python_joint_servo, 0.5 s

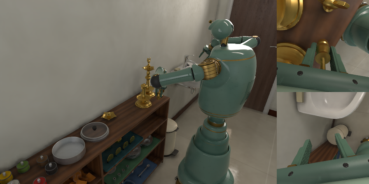R joints 71 115 -66 130 -111 65 73, 358 -482 1076, 50 -2 -86, -81 -37 -46, 56. L joints 74 27 -88 94 -142 99 -40, 467 106 862, 1 0 -100, -98 -22 -1, 31. Torso joints 346. Base. Camera -288 1341 1621, 55 -70 -45, -78 -63 2
right.servo_j([1.232, 2.004, -1.144, 2.275, -1.938, 1.132, 1.268])
right.gripper.move(0.056)
left.servo_j([1.292, 0.479, -1.540, 1.643, -2.476, 1.733, -0.702])
left.gripper.move(0.031)
torso.move(0.346)
base.move(0.000, 0.000, 0.000)

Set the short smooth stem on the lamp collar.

right.servo_j([1.231, 2.002, -1.147, 2.274, -1.939, 1.130, 1.269])
left.servo_j([1.413, 0.624, -1.340, 1.849, -2.508, 1.996, -0.239])
left.gripper.move(0.000)
